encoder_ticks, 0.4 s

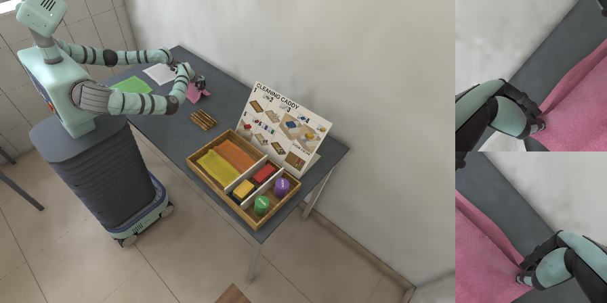R joints 58 23 -47 65 47 -75 70, 637 -104 865, 0 0 -100, 100 -1 0, 3, tips 13 26 105, 18 41 105, 4 41 106. L joints 58 16 -42 60 42 -76 66, 639 70 866, 0 0 -100, -100 1 0, 3, tips 13 -28 105, 18 -44 105, 5 -44 106. Torso joints 288. Base. Camera -131 -1123 1858, 43 45 -78, 72 -70 0
2708,2309,1512,2783,2583,1192,2842,3,13,26,105,18,41,105,4,41,106,2711,2230,1572,2728,2531,1187,2800,3,13,-28,105,18,-44,105,5,-44,106,288,0,0,2048

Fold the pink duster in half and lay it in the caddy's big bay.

2727,2337,1551,2869,2648,1073,2874,0,16,60,90,15,23,95,4,31,99,2731,2258,1601,2820,2597,1064,2839,0,16,-59,90,16,-26,96,4,-31,99,289,0,0,2048
